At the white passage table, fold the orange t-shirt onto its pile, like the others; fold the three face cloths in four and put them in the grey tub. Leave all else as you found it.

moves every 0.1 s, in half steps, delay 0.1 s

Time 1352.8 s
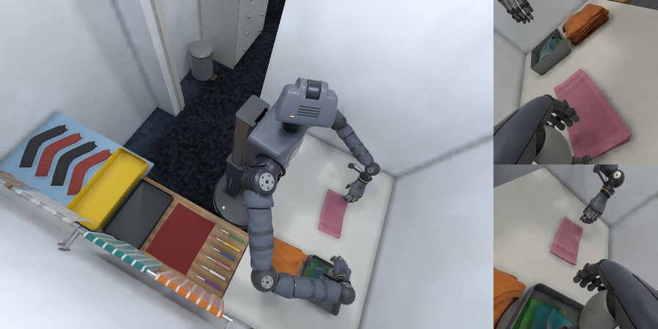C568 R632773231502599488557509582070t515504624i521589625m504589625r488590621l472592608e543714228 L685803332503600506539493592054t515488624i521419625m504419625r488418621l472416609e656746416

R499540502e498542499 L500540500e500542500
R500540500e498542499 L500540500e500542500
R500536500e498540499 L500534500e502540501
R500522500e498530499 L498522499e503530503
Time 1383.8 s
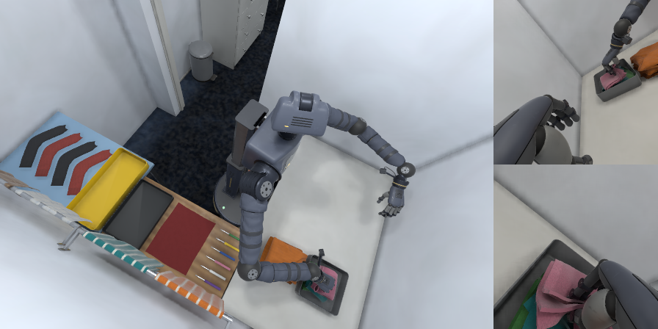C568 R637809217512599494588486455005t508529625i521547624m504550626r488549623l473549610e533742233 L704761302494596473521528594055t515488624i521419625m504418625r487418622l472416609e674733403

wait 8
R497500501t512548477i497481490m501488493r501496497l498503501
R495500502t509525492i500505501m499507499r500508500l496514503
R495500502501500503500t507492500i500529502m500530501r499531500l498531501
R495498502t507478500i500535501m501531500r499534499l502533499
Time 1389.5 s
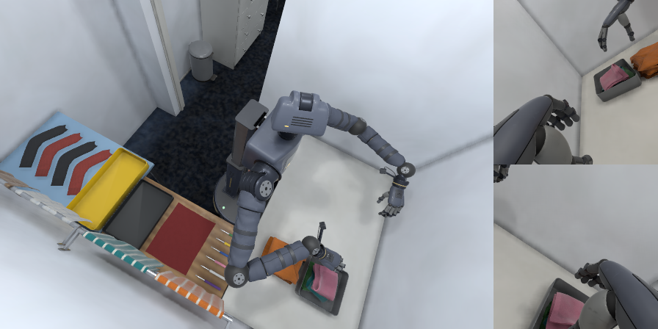C568 R630767245527596494586474456090t515494624i521599625m504599625r488600622l473599605e520729229 L704761302494596473521528594055t515488624i521419625m504418625r487418622l472416609e674733403

R499494521501500496500
R500496511501500498500
hold
R500500500
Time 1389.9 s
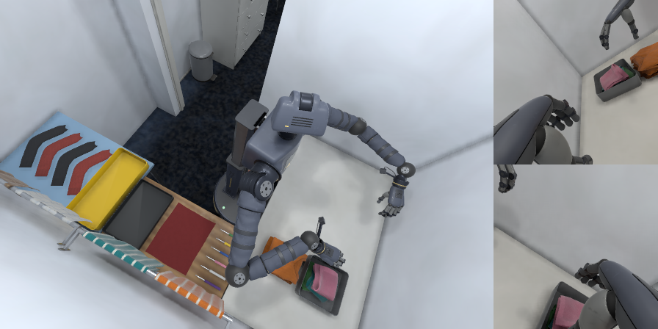C568 R630766249529596495585472456090t515494624i521599625m504599625r488600622l473599605e520730229 L704761302494596473521528594055t515488624i521419625m504418625r487418622l472416609e674733403

hold
hold
hold
hold
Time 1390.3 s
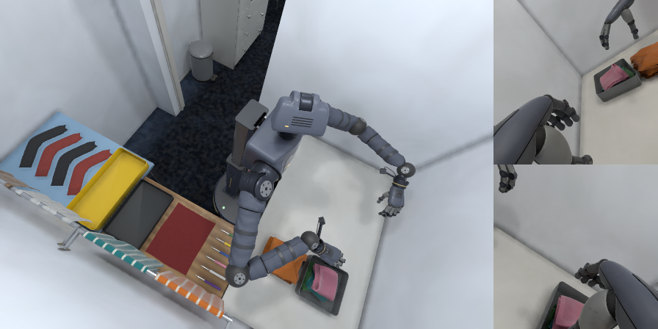C568 R630766249529596495585472456090t515494624i521599625m504599625r488600622l473599605e520730229 L704761302494596473521528594055t515488624i521419625m504418625r487418622l472416609e674733403

hold
hold
hold
hold
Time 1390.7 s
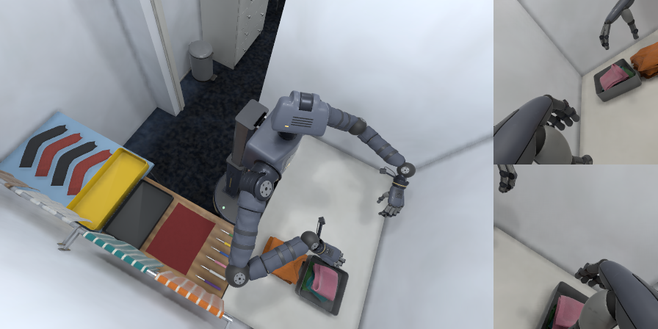C568 R630766249528596495585472456090t515494624i521599625m504599625r488600622l473599605e520730229 L704761302494596473521528594055t515488624i521419625m504418625r487418622l472416609e674733403

done
